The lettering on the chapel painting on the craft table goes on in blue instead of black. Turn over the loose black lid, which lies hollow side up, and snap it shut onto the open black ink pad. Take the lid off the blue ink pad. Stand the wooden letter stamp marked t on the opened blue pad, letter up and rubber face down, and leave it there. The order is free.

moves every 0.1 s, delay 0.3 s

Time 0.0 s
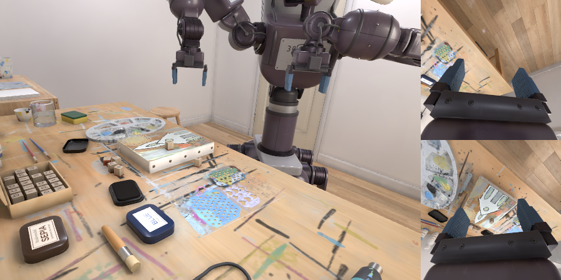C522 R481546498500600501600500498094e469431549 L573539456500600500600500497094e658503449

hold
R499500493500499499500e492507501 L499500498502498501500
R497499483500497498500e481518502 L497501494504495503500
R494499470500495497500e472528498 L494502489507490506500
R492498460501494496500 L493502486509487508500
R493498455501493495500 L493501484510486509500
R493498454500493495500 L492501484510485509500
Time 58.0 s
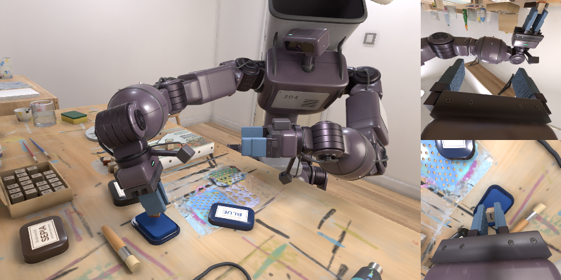C522 R477587366536593499500499400016e469548452 L520558393401510510489490401094e625586441

R500506500
R500505500
R500505500
R500504500
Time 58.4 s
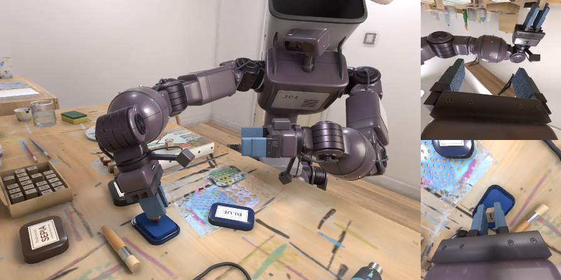C522 R477589365536593499500499400016e469549452 L520558394401510510489490401094e625586441

R500500500
hold
hold
hold
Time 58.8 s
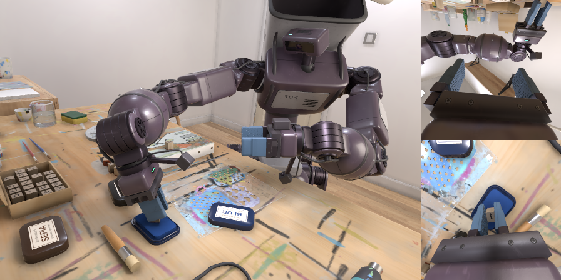C522 R477590366536593499500499400016e469550452 L520558394401510510489490401094e625586441

hold
hold
R500500500500500500529
hold
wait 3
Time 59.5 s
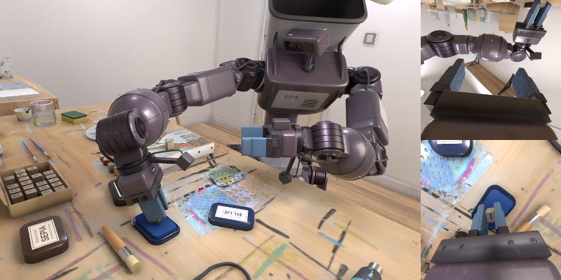C522 R477590366536593499500499400016e469550452 L520558394401510510489490401094e625586441

hold
hold
R500494500
R500487500
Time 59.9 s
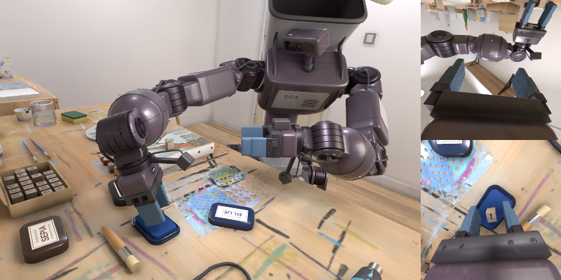C522 R477590366536593499500499400045e469550452 L520558393401510510489490401094e625586441

R500475500
R500468500
R500461500
R500460500
R500463500
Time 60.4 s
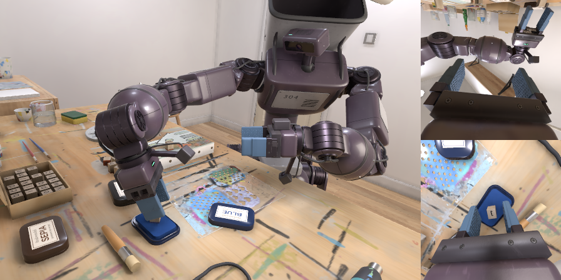C522 R477584366536593499500499400045e469546452 L520558393401510510489490401094e625586441

R500470500
R500482500
hold
R500499500
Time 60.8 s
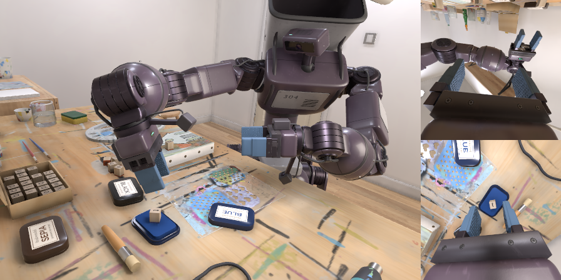C522 R477569366536593499500499400045e469540451 L520558394401510510489490401094e625586441

hold
hold
hold
hold
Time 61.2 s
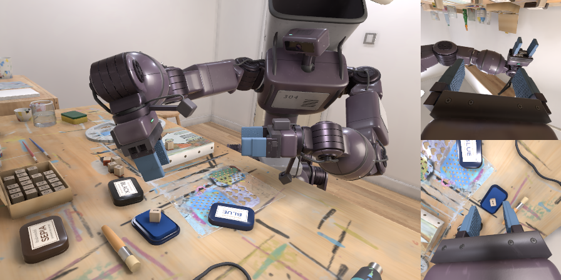C522 R477565365536593499500500400045e470539450 L520558393401510510489490401094e625587441

hold
hold
hold
hold
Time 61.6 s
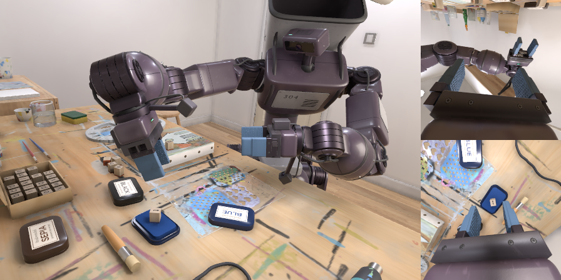C522 R477565365536593499500499400045e470539450 L520558393401510510489490401094e625586441

hold
hold
hold
hold
